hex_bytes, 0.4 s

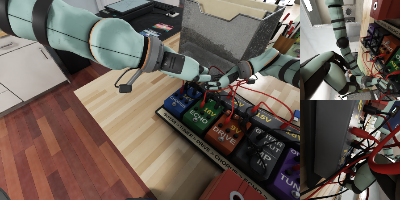R 198 393 400, -67 48 56, -64 0 -77, 1, tips 13 30 90, 18 48 92, 5 38 52. L 95 221 249, 54 65 53, -79 20 58, 12, tips 14 -23 90, 14 -57 91, 5 -37 62. Base. Head 16 38. Camera 480, -5 78 63, 100 6 0

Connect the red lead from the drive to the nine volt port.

82C7E47EA800800800FFF800800800800800800800800800800800800800800800DA8800800800800800800800800800800800800800800
